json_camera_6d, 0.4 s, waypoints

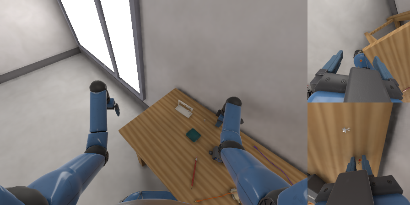R 446 146 918, 0 63 77, 59 -62 51, 21. L -272 69 829, 0 63 78, 100 0 0, 94. Base. Camera 826, 0 -63 -77
{"right": {"position": [0.446, 0.146, 0.918], "rotation": [-0.805, -0.459, 0.375, 0.593, -0.623, 0.511], "gripper": 0.021}, "left": {"position": [-0.272, 0.069, 0.829], "rotation": [0.004, -0.775, 0.632, 1.000, 0.003, -0.002], "gripper": 0.094}, "base": [0.000, 0.000, 0.000]}

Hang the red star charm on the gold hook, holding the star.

{"right": {"position": [0.449, 0.155, 0.929], "rotation": [-0.794, -0.470, 0.385, 0.608, -0.613, 0.504], "gripper": 0.021}, "left": {"position": [-0.272, 0.069, 0.829], "rotation": [0.004, -0.775, 0.632, 1.000, 0.003, -0.002], "gripper": 0.094}, "base": [0.000, 0.000, 0.000]}
